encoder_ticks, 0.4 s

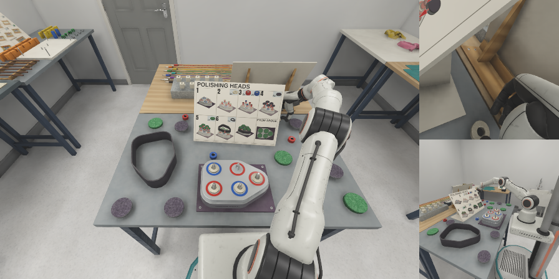R joints 29 60 48 20 67 -95, 804 -264 22, 0 0 -100, 86 51 0, 27, tips 23 33 154, 23 100 156, 9 62 105, -14 57 94, -30 55 84. Torso joints 528. Base. Camera 21 153 713, 66 -2 -75, -3 -100 0
2375,2736,2598,2279,2807,964,27,23,33,154,23,100,156,9,62,105,-14,57,94,-30,55,84,528,0,0,2048

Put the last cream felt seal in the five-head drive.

2377,2734,2612,2287,2798,956,27,23,34,154,24,99,156,9,62,105,-14,57,94,-30,55,84,528,0,0,2048
